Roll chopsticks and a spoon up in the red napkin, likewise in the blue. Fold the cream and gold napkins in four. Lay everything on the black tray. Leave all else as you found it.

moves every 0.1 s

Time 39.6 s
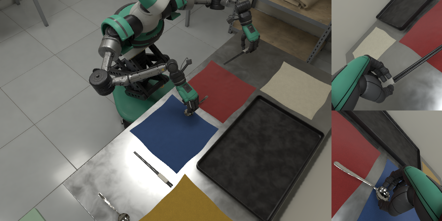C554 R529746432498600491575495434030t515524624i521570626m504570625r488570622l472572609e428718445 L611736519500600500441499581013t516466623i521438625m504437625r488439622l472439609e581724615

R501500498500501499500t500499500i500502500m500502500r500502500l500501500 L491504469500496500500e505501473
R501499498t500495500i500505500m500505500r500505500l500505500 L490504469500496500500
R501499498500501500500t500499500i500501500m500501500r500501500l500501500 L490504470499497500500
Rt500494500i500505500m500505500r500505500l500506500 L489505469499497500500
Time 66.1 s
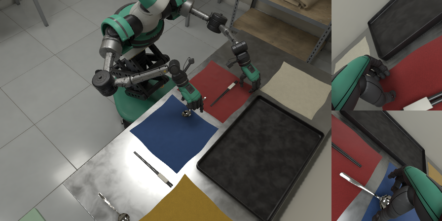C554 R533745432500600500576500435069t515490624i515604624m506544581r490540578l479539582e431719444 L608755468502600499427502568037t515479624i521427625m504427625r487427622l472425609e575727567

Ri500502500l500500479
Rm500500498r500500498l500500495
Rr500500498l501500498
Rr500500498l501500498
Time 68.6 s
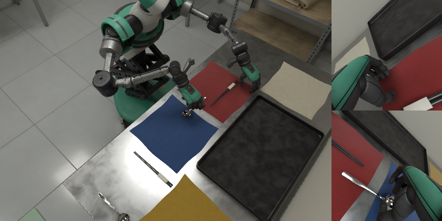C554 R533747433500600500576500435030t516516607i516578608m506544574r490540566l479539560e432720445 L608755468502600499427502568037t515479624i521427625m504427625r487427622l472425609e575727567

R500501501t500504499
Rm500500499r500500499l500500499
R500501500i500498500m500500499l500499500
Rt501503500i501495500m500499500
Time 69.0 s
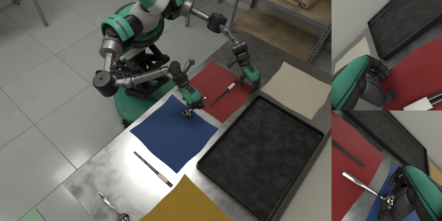C554 R534748434500600500576500435024t516520606i517574608m506544574r490540566l479539559e432721445 L608755468502600499427502568037t515479624i521427625m504427625r487427622l472425609e575727567

R500501501t501503500m500500501l500500501
Rt501503500i501495500
R500501501t500502500i500496500
Rt500503500
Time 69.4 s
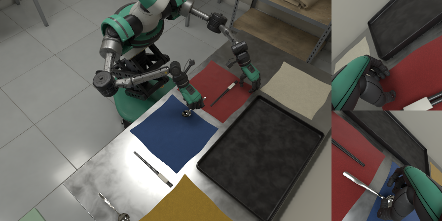C554 R534748434500600500576500435017t517523606i518567608m506544575r490540566l478539560e432721445 L608755468502600499427502568037t515479624i521427625m504427625r487427622l472425609e575727567

Rt500503500
Rt501504500
Rt500501499i500498499m500500499l501500499
Rt500501500i500499500l501500500
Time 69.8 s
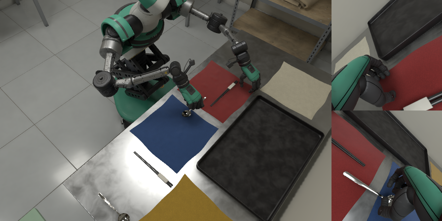C554 R534748434500600500576500435013t517527606i517566607m506543574r490540566l479539560e432721445 L608755468502600499427502568037t515479624i521427625m504427625r487427622l472425609e575727567

R500500500i500499500l500500499
R499503500499501498500r500500501l501500500
R498505500498501497500t500501500i500499500r500500501l500500499
R498506500497501497500t501504499i501496499m500500498r500500498l500500498
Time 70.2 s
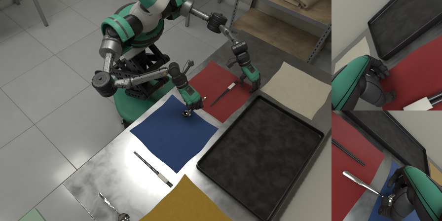C554 R533750434503600498575497434011t517528606i518565607m506543574r490540566l479539559e430721445 L608755468502600499427502568037t515479624i521427625m504427625r487427622l472425609e575727567

R498506499497501497500t500501500i500499500m500500501r500501500l500500501
R498507500497502496500t500502499i500498499m500500499r500500499l501500500
R497507500497502496500t500501501i500500501m500500502r500500501l500500501
R497506500496501497500t500501500i500499500m500500501
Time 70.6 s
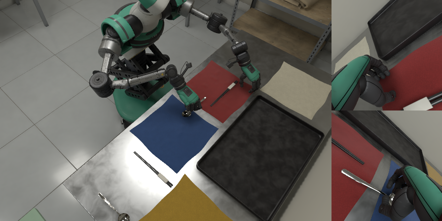C554 R533753433508599493573489433008t517530606i518563607m506543574r490540566l479539559e427723445 L608755468502600499427502568037t515479624i521427625m504427625r487427622l472425609e575727567

R497507499497501497500t500502499i500497499m500500498r500500498l500500498
R498507500497501496500t500500499i500499500m500501500r500500501l501500500
R498506500497501497500t500502499i500498499m500500499r500500499l501500500
R499504500498501498500t500500501i500500501m500500502r500500501l500500501
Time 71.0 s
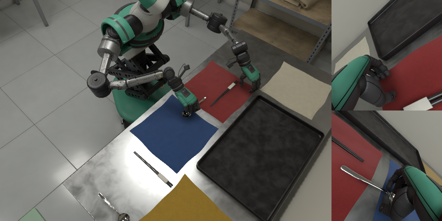C554 R532756433512599488572483432005t517532605i518561607m506543573r490540565l479539559e424724446 L608755468502600499427502568037t515479624i521427625m504427625r487427622l472425609e575727567

Rt500501500i500499500m500500501
Rt500500501i500501501
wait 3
R500499501
R501499502t500503500i500497500
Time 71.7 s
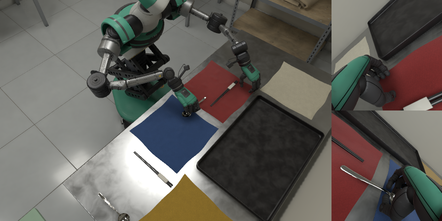C554 R532756433513598488571483432006t517532606i518562608m506543574r490540566l479539559e423724446 L608755468502600499427502568037t515479624i521427625m504427625r487427622l472425609e575727567

Rt500505500i500495500
Ri500495500
Ri501495500
Ri501495500
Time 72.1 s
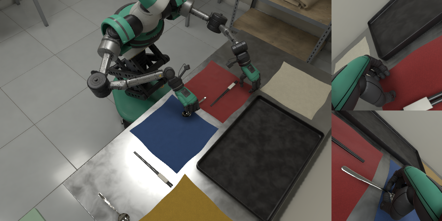C554 R532756433513598488571483432000t517537606i518557608m506543574r490540566l479539559e424724446 L608755468502600499427502568037t515479624i521427625m504427625r487427622l472425609e575727567

Rt500501500i501495500
Rt500502500i500496499
Rt500499499i500499499
Rt501501498i501497498m500500498r500500498l500500499
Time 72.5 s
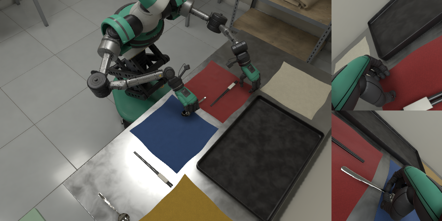C554 R532756433513598488571482432000t517537607i519553608m506543574r490540566l479539559e424724446 L608755468502600499427502568037t515479624i521427625m504427625r487427622l472425609e575727567

Rt501502498i501497498m500500497r500500497l501500497
Rt500503498i500496498m500500497r500500497
Rm500500497r500500497l501501497
Rm500500497r500500497
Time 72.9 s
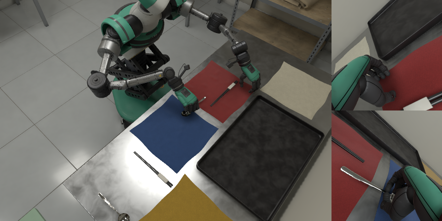C554 R532756433513598488571483432000t517537605i519552607m507544570r490540562l479540556e424724446 L608755468502600499427502568037t515479624i521427625m504427625r487427622l472425609e575727567

Rt501504499m500500497r500500497l500500498
Rm500500497r500501497l500500498
hold
Rt500503499m500500497l500501499
hold
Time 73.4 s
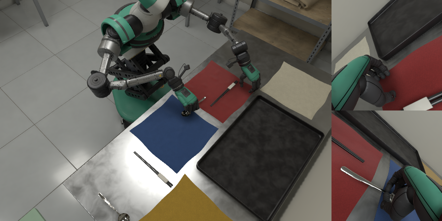C554 R532756433513598488571483432000t517537606i519552608m507544565r490541558l479540553e424724446 L608755468502600499427502568037t515479624i521427625m504427625r487427622l472425609e575727567

Rm500501499r499501499l500501499
hold
R500498500
R500496500
R500494500
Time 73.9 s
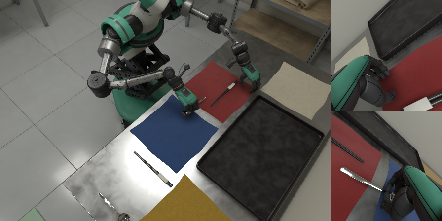C554 R532755433513598488571483432000t517537606i519552608m507545565r490542558l478541552e424724446 L608755468502600499427502568037t515479624i521427625m504427625r487427622l472425609e575727567

R500494500
R500496501
Rt501504498
hold
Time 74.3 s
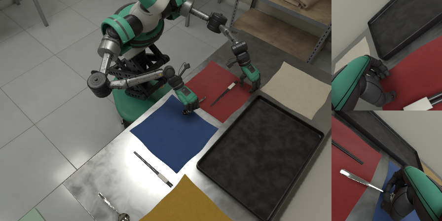C554 R532754433513598488571483432000t517537606i519552608m507545565r490542558l478541552e424724446 L608755468502600499427502568037t515479624i521427625m504427625r487427622l472425609e575727567

R499499500
hold
R500497500
R501495500
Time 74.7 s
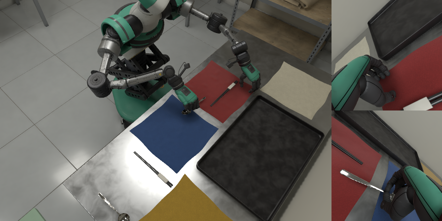C554 R532753433513598488571482432000t517537606i519552608m507545565r490542558l478541552e424724446 L608755468502600499427502568037t515479624i521427625m504427625r487427622l472425609e575727567

R501493501
R501493501
R501494501
R501494500e502495499
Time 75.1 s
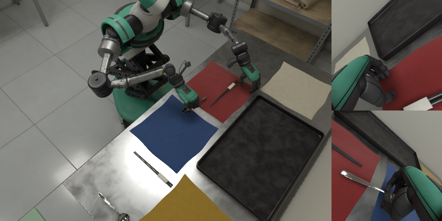C554 R533751433513598488571483432000t518537606i519552608m507545565r490542558l478541552e425723446 L608755468502600499427502568037t515479624i521427625m504427625r487427622l472425609e575727567

R501496500
hold
hold
hold
R504498504
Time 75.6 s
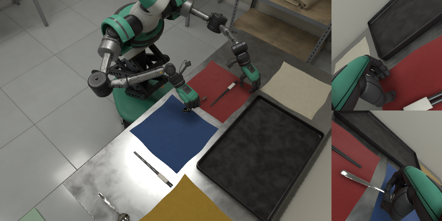C554 R533750433513598488571483432000t518537606i519552608m507545565r490542558l478541552e425722445 L608755468502600499427502568037t515479624i521427625m504427625r487427622l472425609e575727567

R509497507
R512496509
R513497509
R514498510
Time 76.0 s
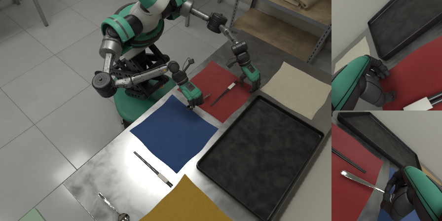C554 R538749437513598488571483432000t518537606i519552608m507545565r490542558l478541552e431723445 L608755468502600499427502568037t515479624i521427625m504427625r487427622l472425609e575727567

R515498511
R518499512
R521500514
R524501516
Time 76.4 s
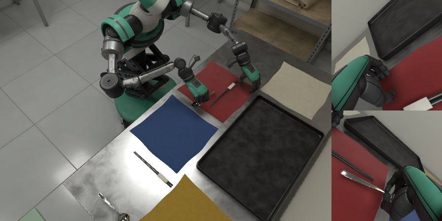C554 R546749442513598488571483432000t518537606i519552608m507545565r490542558l478541552e440724445 L608755468502600499427502568037t515479624i521427625m504427625r487427622l472425609e575727567

R526501518e530499503
R526501518
R525501516
R520501513
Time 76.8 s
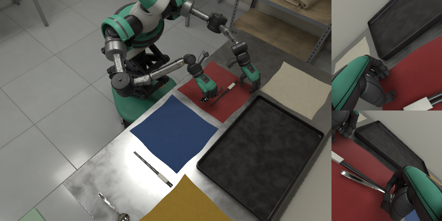C554 R557750449512599488571483432000t518537606i519552608m507545565r490542558l478541552e453724447 L608755468502600499427502568037t515479624i521427625m504427625r487427622l472425609e575728567

R514501510
R508502507
R505503504
R503505502
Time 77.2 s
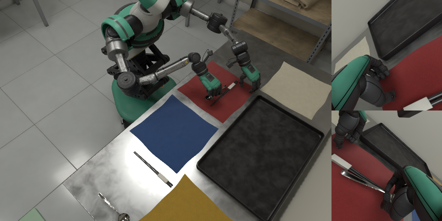C554 R561751452513598488571483432000t518537606i519552608m507545565r490542558l478541552e457725448 L608755468502600499427502568037t515479624i521427625m504427625r487427622l472425609e575728567

R502506502
R501506502
R501506502
R501507502
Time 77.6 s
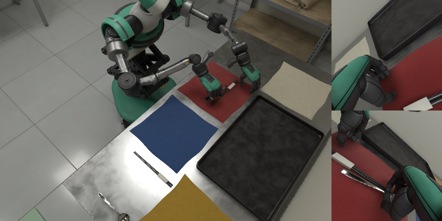C554 R562754453513598488571482432000t518537606i519552608m507545565r490542558l478541552e458726449 L608755468502600499427502568037t515479624i521427625m504427625r487427622l472425609e575728567

R500507501
R500505501
hold
hold
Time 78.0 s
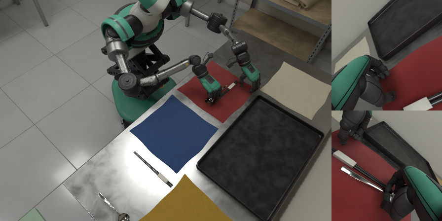C554 R563756453513598488571482432000t518537606i519552608m507545565r490542558l478541552e458727449 L608755468502600499427502568037t515479624i521427625m504427625r487427622l472425609e575728567

hold
Rt500502499i500498499
Rt500500501i500499500
Rt500499500i500501500
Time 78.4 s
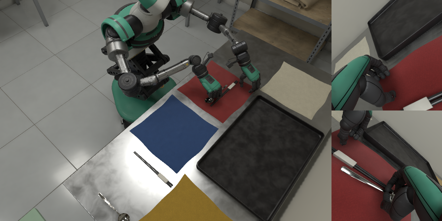C554 R562756453513598488571482432000t518537606i519553608m507545565r490542558l478541552e458727449 L608755468502600499427502568037t515479624i521427625m504427625r487427622l472425609e575728567

Rt500498500i500502500
Rt500497500i500503500
hold
Rt500499500
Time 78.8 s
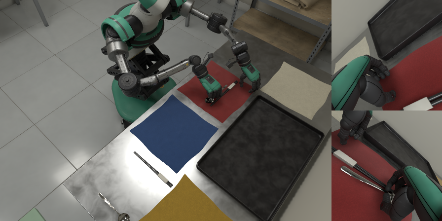C554 R563756453513598488571482432000t518535606i519556608m507545565r490542558l478541552e458727449 L608755468502600499427502568037t515479624i521427625m504427625r487427622l472425609e575728567

Rt500501500i499502500m500499503r500500502l500499502
Rt500498500i499506500m500499506l501498503
Ri499505500m500500506r500499506l501499505
hold
